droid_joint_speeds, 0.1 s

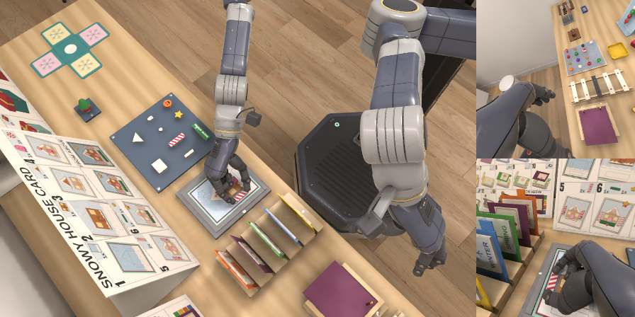R joints 53 62 -98 85 60 -29 57, 581 -108 31, 5 64 -77, 100 -8 0, 17, tips 15 25 124, 15 69 125, 7 45 71, -10 40 63, -21 39 58. L joints -46 95 68 69 -113 -97 76, 554 195 276, 19 -12 -98, 20 -97 16, 96, tips 15 12 123, 21 -106 124, 4 -106 125, -13 -107 122, -28 -104 102. Torso joints 562. Camera 812 142 922, -30 -32 -90, -68 73 -3

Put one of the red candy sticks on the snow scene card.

[-0.02, 0.11, -0.12, 0.00, 0.02, 0.10, 0.12, 0.80, 0.000, 0.000, 0.000, 0.000, 0.000, 0.000, 0.000, 0.009, 0.010, 0.000, 0.000, 0.000, 0.000, 0.000, 0.000, 0.00, 0.00, 0.00, 0.00, 0.00, 0.00, 0.00, 0.00, 0.000, 0.000, 0.000, 0.000, 0.000, 0.000, 0.000, 0.000, 0.000, 0.000, 0.000, 0.000, 0.000, 0.000, 0.000, 0.002]
